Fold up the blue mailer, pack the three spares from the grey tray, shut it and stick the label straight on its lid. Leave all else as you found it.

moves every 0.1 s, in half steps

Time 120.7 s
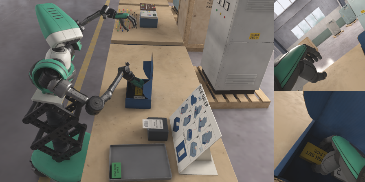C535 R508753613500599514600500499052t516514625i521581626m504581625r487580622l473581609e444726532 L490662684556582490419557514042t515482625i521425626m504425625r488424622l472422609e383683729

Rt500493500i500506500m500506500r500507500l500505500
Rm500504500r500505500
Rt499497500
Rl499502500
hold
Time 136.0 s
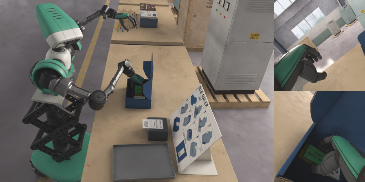C535 R508748613500600500600500499057t515511625i521583626m504583625r487583622l473585609e448719536 L490662684556582490419557514042t515482625i521425626m504425625r488424622l472422609e383683729

R500424500e516462505
R500406500e517456509
R495414492t500499500i500502500m500501500r500502500l500502500
R475432454506496500500
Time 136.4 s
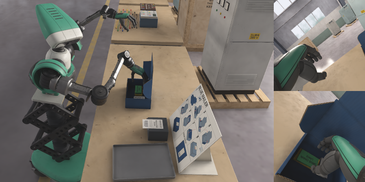C535 R507729612500600501600500500058t515510625i521584626m504583625r487584622l473586609e451711537 L491662684556582490419557514042t515482625i521425626m504425625r488424622l472422609e383683729

R452454410514490501500t500498500i500503500m500503500r500503500l500503500
R440466385518488501500t500498500
R436468383518488503500t500497500i500502500m500503500r500503500l500502500e443518376
R436468387518486503500e431510379
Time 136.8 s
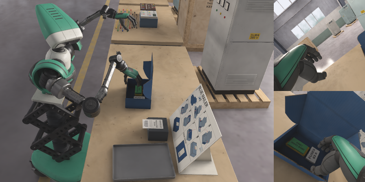C535 R495721589499599514600500508063t515508625i521586626m504586625r487587622l473589609e443714514 L490662683556582490419557514042t515482625i521425626m504425625r488424622l472422609e383683729

R438468389518486503500t500497500i500503500m500503500r501503500l500499501e418504384
R438470389516486503500l500499501
R438470387516486505500t500497500i500503500m500503500r500503500l500502500
R438470387518486505500r500502500l500503499
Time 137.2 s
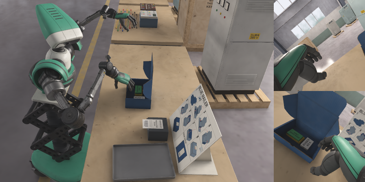C535 R484715569496597525599500517068t515506625i521589626m504589625r488589622l473589609e423714490 L491662684556582490419557514042t515482625i521425626m504425625r488424622l472422609e383683729

R440470391518488503500t500497500i500503500m500503500r500503500l500504498
R454478416514490501500
R470486442510490501500t500498500
R481492455508492499500l499503499e428472477
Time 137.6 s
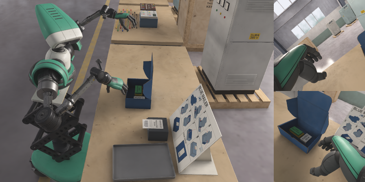C535 R473710550493593536597498525074t515503625i522591626m503591625r488592622l474590609e398704475 L490662684556582490419557514042t515482625i521425626m504425625r488424622l472422609e383683729

R487492457508492497500t500499500r500501500e454518495
R501504454511490487500l499504499e471578516
R522518449514488475500
R549540457515486461500
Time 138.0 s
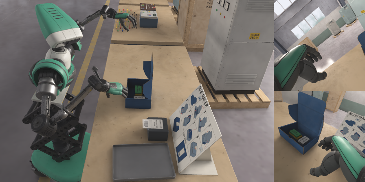C535 R475711541500590543594486530074t515502625i522591626m503592625r488593622l473593608e390717478 L490662684556582490419557514042t515482625i521425626m504425625r488424622l472422609e383683729

R574558473514486451500
R591568485514488445500
R595570489514488447500
R565548495509492463500
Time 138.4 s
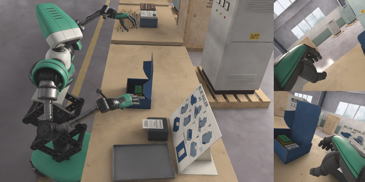C535 R493725537527580554579450535074t515502625i522591626m503592625r488593622l472594608e389737490 L490662684556582490419557514042t515482625i521425626m504425625r488424622l472422609e383683729

R526518500
hold
hold
hold
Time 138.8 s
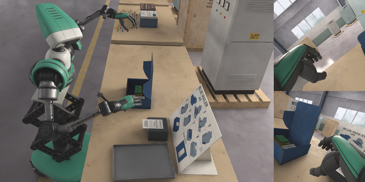C535 R496727537532577555575444535074t515502625i521591626m503592625r488593622l472594608e389740493 L490662684556582490419557514042t515482625i521425626m504425625r488424622l472422609e383683729

hold
R500494500 L500494500
R498478500e500486502 L496478500e500488500
R498460500500500498500e500468506 L494460500500500498500e500474500
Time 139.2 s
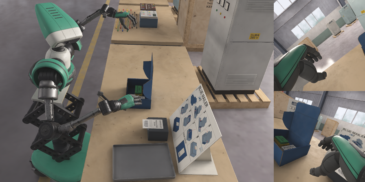C535 R497724537532577555575444535074t515502625i521591626m503592625r488593622l472594608e390739493 L490659684556582490419557514042t515482625i521425626m504425625r488424622l472422609e384683729

R498446500e499456508 L494448500e518478499
R498446500e502454506 L496446498e542496495
R500452498e502454504 L502452500e543496493
R502462498e500456504 L506460500e529484492
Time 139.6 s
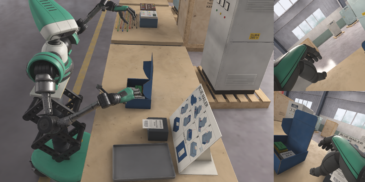C535 R496712537533577555574443535074t515502625i521591626m503592625r488593622l472594608e390729494 L490648684557582490420558514042t515482625i521425626m504425625r488424622l472422609e390680728

R502472498e495462508 L506472498e508476495
R500488500500500502500e495474510 L504488498500500502500e500482498
R500500502 Le502496498
L502504500
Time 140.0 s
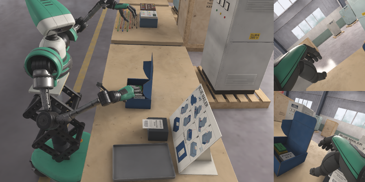C535 R496711537532577555575444535074t515502625i521591626m503592625r488593622l472594608e389724495 L490646684556582490419557514042t515482625i521425626m504425625r488424622l472422609e391676728

hold
hold
L511522455501498488500i500499500m500499500r500499500
L523548409502496478500t500502500i500498500m500498500r500498500l500499500
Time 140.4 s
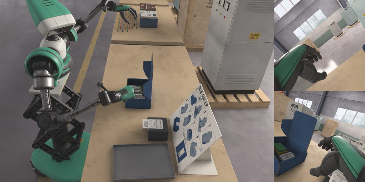C535 R497710538532577555575444535074t515502625i521591626m503592625r488593622l472594608e389724495 L493649678560579491422561514042t515482625i521425626m504424625r488424622l472422609e392678727

L528560386502498474500t500507500i500492500m500493500r500493500l500493500
L531558384502498472500t500502500i500498500m500499500r500499500l500498500
L531560384502498472500t500506500i500494500m500495500r500495500l500495500
L530558386502498472500t500502500i500499500m500499500r500499500l500499500
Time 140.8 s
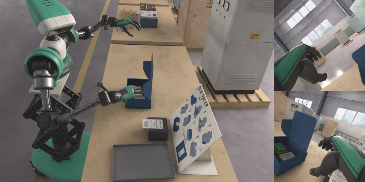C535 R497710537532577555575444535074t515502625i521591626m503592625r488593622l472594608e389724495 L500662653575566493435575514052t515487625i521420626m504420626r488420622l472417610e403691721

L528556388502498472500t500507500i500493500m500493500r500492500l500493500
L528556388502496472500t500501500i500499500m500498500r500498500l500498500
L530558388502496472500t500506500i500494500m500494500r500493500l500495499
L532558388502496472500t500503500i500498500m500497500r500498500l500498500
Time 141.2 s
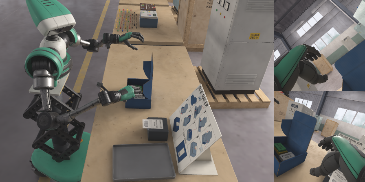C535 R497710537532577555575444535074t515502625i521591626m503592625r488593622l472594608e389724495 L506672633585552495448585513060t515490625i521416626m504416626r488415622l472413610e416710704

L530558390502496470500t500508500i500492500m500492500r500492500l500495499e525570404
L530558390502496470500t500503500i500497500m500497500r500497500e517558405
L530558390502498472500t500508500i500492500m500493500r500492500l500494498e513550401
L534554396504498474500t500511500i500489500m500489500r500490500l500492497e513538405
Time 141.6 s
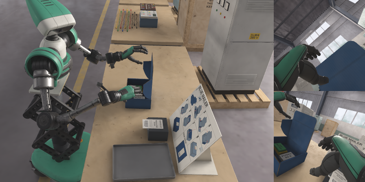C535 R497710537532577555575444535074t515502625i521591626m503592625r488593622l472594608e389724495 L514686606595532498468594514076t515499625i521407626m504408626r488407622l472407608e421723683

L555540438503498488500t500513499i500487499m500487500r500490500l500492496e521510435
L575522483502500500500r500492500l500492496
L570518509500500502500r500495500
L549524514498500496500
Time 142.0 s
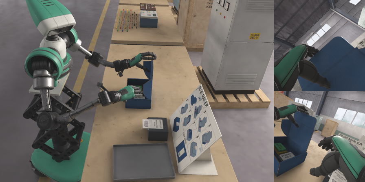C535 R497710537532577555575444535074t515502625i521591626m503592625r488593622l472594608e389724495 L527692601595530499471594515096t515509624i521396625m504397626r488396622l472398603e425724672

L525524510499500486500
L508524507499500480500
L498522506500498474500i499506502
L493522508500498472500t501498501i500505502r500502500
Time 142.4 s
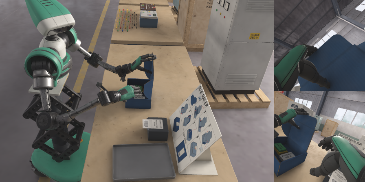C535 R496710537532577555575444535074t515502625i521591626m503592625r488593622l472594608e389724495 L528695601599514499487598514096t514509624i521389622m504396626r488396622l472397603e424725671

L491522507500500472500t501494502i500508503m500501500r500504500l500503502
L488518505500500472500t501491502i500510504m500502500r500501500
L482520505499500480500t501491502m500503500
L476520504501500490500t501491502i500512504r500502501
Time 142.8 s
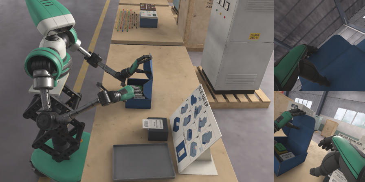C535 R496710537532577555575444535074t515502625i521591626m503592625r488593622l472594608e389724495 L524696601600497498503599514096t514503625i521387621m504395625r487395621l473401605e423725672

L476522504t501491502m500504501r500502501
L480526503502498502500t500493501i500513505
L490526503502498504500t500494500i500514505m501505500
Lt500495500m501506500r501502500
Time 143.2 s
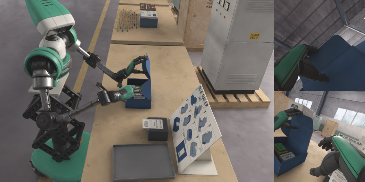C535 R496710538532577555575444535074t515502625i521591626m503592625r488593622l472594608e389724495 L519697601600496498504599513088t515494627i520388621m503395625r487394622l473401605e421727673

Lt500495500i501515505
Lt500496501i501516506
Lt500495501i501517506m501507501r500504501
Lt500495500
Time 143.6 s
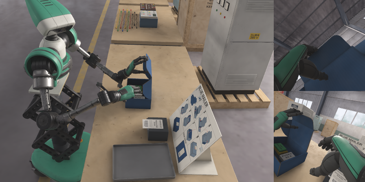C535 R496710537532577555575444535074t515502625i521591626m503592625r488593622l472594608e389724495 L519698601600496498504599513080t515488628i520389622m504397625r487396622l473401605e421727673

R506502498 Lt500495500i500517506m500507501r500504501
Lt500495500i500515505
R504502500 Lt500494499i500515504m500505500r500502500l499500500
Lt500493499i500514504m500504500r500502500l500501500
